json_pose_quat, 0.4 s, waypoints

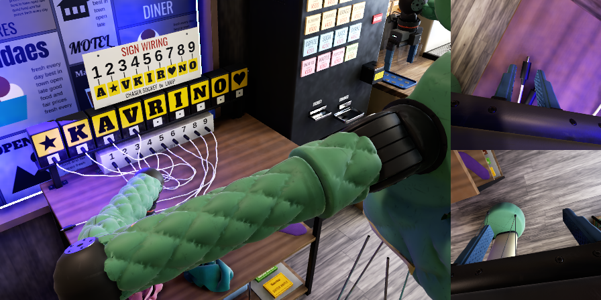R 507 -400 367, 0 0 -100, 0 -100 0, 110. L 527 621 26, -15 39 -91, 93 36 0, 30. Base. Camera -305 800 928, 71 -42 -57, -53 -85 -2
{"right": {"position": [0.507, -0.400, 0.367], "rotation": [0.001, 1.000, 0.000, -0.001], "gripper": 0.110}, "left": {"position": [0.527, 0.621, 0.026], "rotation": [0.178, -0.555, -0.804, -0.121], "gripper": 0.030}, "base": [0.000, 0.000, 0.000]}

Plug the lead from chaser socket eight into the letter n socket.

{"right": {"position": [0.507, -0.400, 0.366]}, "left": {"position": [0.526, 0.623, 0.014], "rotation": [0.178, -0.554, -0.804, -0.120], "gripper": 0.003}}
